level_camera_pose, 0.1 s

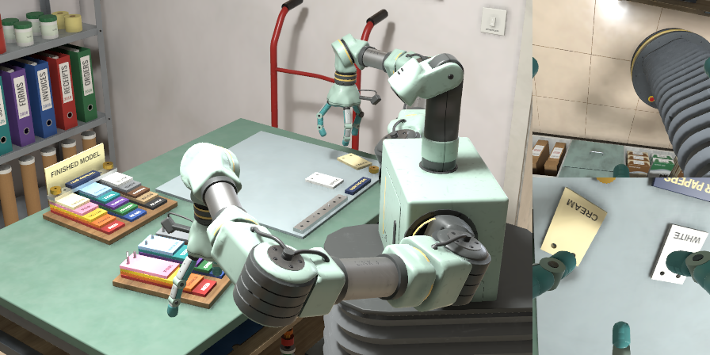R 198 883 2138, -5 100 -4, -78 -6 -62, 86, tips 0 -51 147, 44 25 147, -44 26 147. L -96 791 1201, 0 100 0, -3 0 100, 142, tips 0 82 147, 71 -41 147, -71 -41 147. Base. Camera 1840, -1 43 90, 100 1 0
R550721784495600496422494438086t500500500i500500500m500500500 L476698550500600500497500600142t500500500i500500500m500500500 B500500500

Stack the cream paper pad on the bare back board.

R558727794496600497419495441087i501501500
